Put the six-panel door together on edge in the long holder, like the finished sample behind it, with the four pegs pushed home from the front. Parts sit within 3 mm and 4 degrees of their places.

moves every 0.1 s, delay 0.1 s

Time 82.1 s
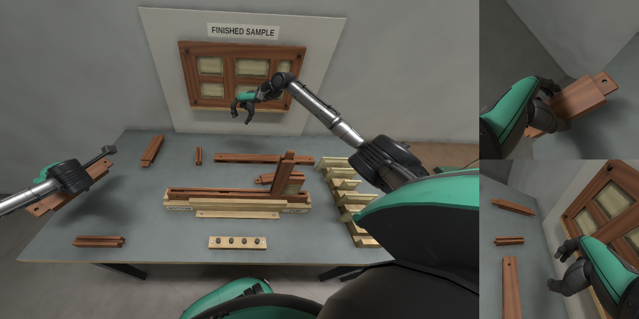C546 R503590390486598510420483558042t515518625i523575625m506575625r490540566l478539560e579562307 L372611319466593516585537462054t515484627i525415626m503415625r490460566l479461560e381554224 E476541

L514482492503514512500
L514483493502514512500
L515484493502514513500
L516485494502514513500
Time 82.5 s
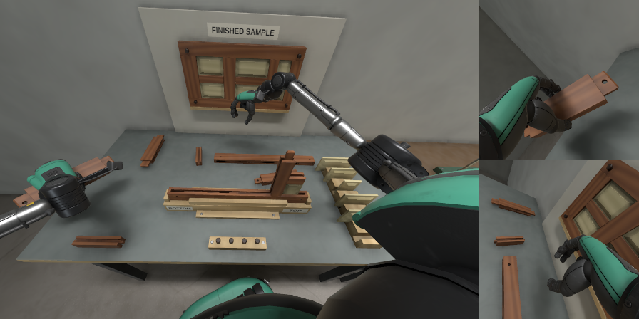C546 R503590390486598510420483558042t515518625i523575625m506575625r490540566l478539560e579562307 L377603316454584529566554448054t515484627i525415626m503415625r490460566l479461560e378552216 E476541

L516485495502514513500
L517486496502514512500
L517486497502514512500
L518487497501514513500e498494491
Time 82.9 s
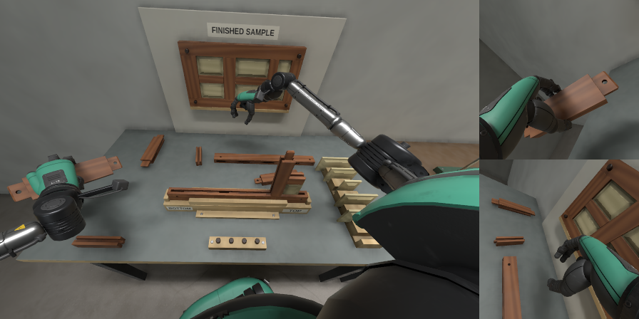C546 R503590390486598510420483558042t515518625i523575625m506575625r490540566l478539560e579562307 L384596315447574542542566438054t515484627i525415626m503415625r490460566l479461560e377550210 E476541

L519488498501514513500e498494492
L519489497501514513500e498495490
L519489497502514513500
L520490497502513513500
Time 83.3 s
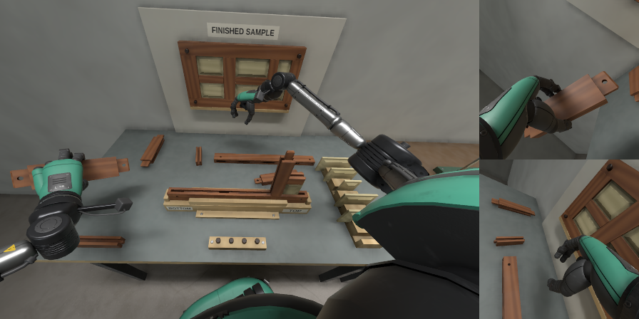C546 R503590390486598510420483558042t515518625i523575625m506575625r490540566l478539560e579562307 L392591314444562555515572433054t515484627i525415626m503415625r490460566l479461560e376548206 E476541

L521491497501513513500
L520491497501514513500
L520491497501514513500
L521493497501513514500
